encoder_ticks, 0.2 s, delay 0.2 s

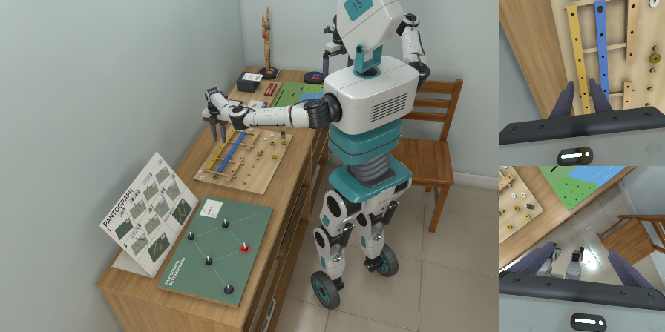R joints 109 37 -89 105 -72 98 -111, 417 -143 331, 0 0 -100, 0 -100 0, 128. L joints 72 44 -76 49 -101 82 -45, 575 442 87, 0 1 -100, -76 -65 -1, 36. Torso joints 395. Base. Camera -998 996 1344, 69 -31 -66, -47 -88 -8
3285,2474,1036,3247,1226,3162,789,128,2866,2548,1179,2605,901,2980,1534,36,395,0,0,2048

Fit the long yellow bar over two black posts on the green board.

3285,2474,1036,3248,1226,3162,789,128,2839,2523,1178,2557,904,2948,1505,36,395,0,0,2048
